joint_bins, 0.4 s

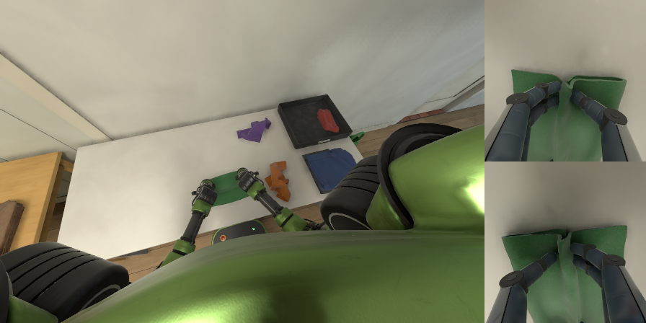R joints -26 -16 95 -24 -42 -144, 395 -104 21, 4 0 -100, -100 -4 -4, 21, tips 0 -21 146, 12 16 147, -12 18 147. L joints -31 -17 96 -31 -46 -132, 381 94 21, 4 0 -100, 100 4 4, 14, tips 0 16 145, 12 -15 147, -12 -15 147. Torso joints 771. Base. Camera 90 -16 955, 42 -11 -90, -26 -97 0

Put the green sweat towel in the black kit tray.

128 128 128 128 128 128 5 128 127 129 128 124 128 128 124 127 128 128 128 128 128 128 16 128 129 128 128 133 127 128 132 128 128 128 128 128
